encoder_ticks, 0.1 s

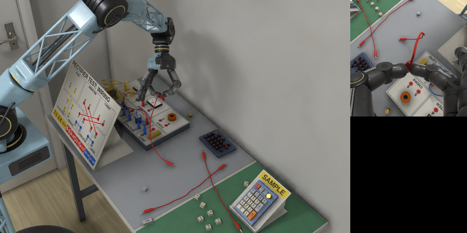R joints 18 49 32 91 -47 86 -96, 681 -87 232, -40 -48 -78, -65 74 -13, 3, tips 0 -14 157, 30 91 178, 0 12 163, -30 91 177. Torso joints 581. Base. Camera -204 -1207 1358, 49 58 -65, 76 -64 1
2253,2604,2416,3089,1516,3023,957,3,0,-14,157,30,91,178,0,12,163,-30,91,177,581,0,0,2048

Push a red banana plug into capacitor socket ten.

2202,2646,2424,3076,1518,3063,932,0,0,-5,151,30,93,177,0,-5,152,-30,94,177,581,0,0,2048
